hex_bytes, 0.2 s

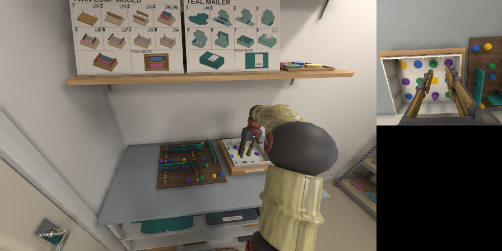R 345 585 568, -1 100 0, -99 -1 -11, 35. Base. Camera 707, 0 56 83, 100 0 0

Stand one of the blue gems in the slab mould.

744A67824800800800B76800800800
